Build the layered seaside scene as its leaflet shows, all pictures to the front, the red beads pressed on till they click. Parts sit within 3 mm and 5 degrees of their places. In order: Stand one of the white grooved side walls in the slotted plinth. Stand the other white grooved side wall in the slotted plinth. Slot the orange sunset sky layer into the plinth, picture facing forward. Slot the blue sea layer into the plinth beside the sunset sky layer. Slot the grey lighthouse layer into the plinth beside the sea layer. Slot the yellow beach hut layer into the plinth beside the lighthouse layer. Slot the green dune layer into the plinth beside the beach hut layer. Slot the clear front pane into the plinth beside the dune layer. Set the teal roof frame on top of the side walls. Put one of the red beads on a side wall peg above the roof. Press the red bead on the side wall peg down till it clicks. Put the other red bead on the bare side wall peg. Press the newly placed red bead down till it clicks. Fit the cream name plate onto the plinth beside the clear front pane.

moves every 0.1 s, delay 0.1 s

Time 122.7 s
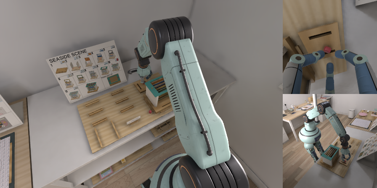C552 R507670413505598519523480595028t500478646i519511647m481511646e520551338 E470552

R500513499500498500500t500501500m500499500
R500516499
R500516499
R500513500
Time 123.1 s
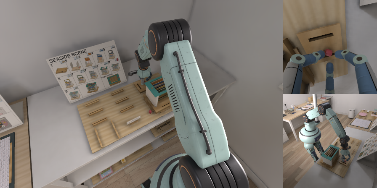C552 R507675413504598519521481596026t500479646i518511647m482510646e520554339 E470552

R500510500
R500505500
hold
hold
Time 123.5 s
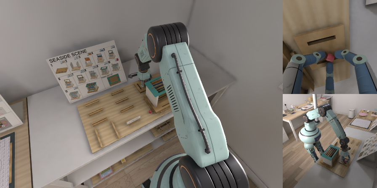C552 R507679413504598519521480596026t500480646i518511647m481510646e519556341 E470552

R500502500t500503501i496497500m504498500
hold
Rt500503501i496497500m504498500
Rt500504501i495498500m505498500
R500501501t500504500i495498500m502499500
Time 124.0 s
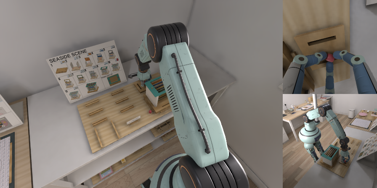C552 R507679413504598519521481596018t500483646i515508647m484509647e519556341 E470552

Rt500501499i496498498m504498498
Rt500504497i492495495m508496495
R500500501t500506496i489494493m512493493
R500491500m511495494
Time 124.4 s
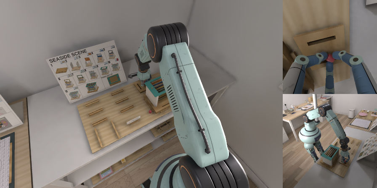C552 R507679413504598519521481596015t500485646i514507647m485508647e519556341 E470552

R499481499
R492476493496501503500i491497496
R484476486490502506500m510498496
R472484475483504509500
